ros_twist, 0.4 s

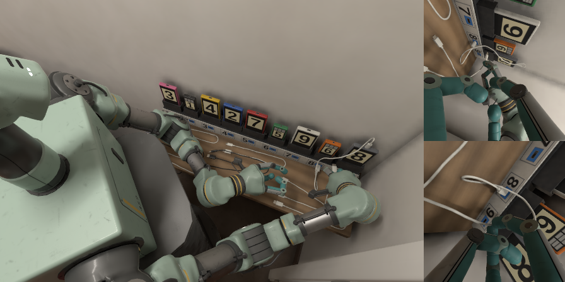R 672 -138 884, 44 46 -77, 53 57 63, 11, tips 0 28 100, 6 1 141, -7 0 140. L 500 -66 955, 96 -11 -26, 26 71 66, 10, tips 0 0 146, 16 -10 108, -17 -10 108. Base. Camera 206 -245 1705, 17 45 -88, 90 -44 -5

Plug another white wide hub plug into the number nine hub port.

right_twist: {linear: {x: -0.003, y: -0.032, z: -0.027}, angular: {x: 0.03, y: -0.01, z: -0.18}}
right_gripper: {position: 0.000}
right_thumb: {thumb_x: 0.000, thumb_y: 0.000, thumb_z: 0.000}
right_index: {index_x: 0.000, index_y: 0.000, index_z: 0.000}
right_middle: {middle_x: 0.000, middle_y: 0.000, middle_z: 0.000}
left_twist: {linear: {x: 0.000, y: 0.000, z: 0.000}, angular: {x: 0.00, y: 0.00, z: 0.00}}
left_gripper: {position: 0.010}
left_thumb: {thumb_x: 0.000, thumb_y: 0.000, thumb_z: 0.000}
left_index: {index_x: 0.000, index_y: 0.000, index_z: 0.000}
left_middle: {middle_x: 0.000, middle_y: 0.000, middle_z: 0.000}
cmd_vel: {linear: {x: 0.000, y: 0.000}, angular: {z: 0.000}}
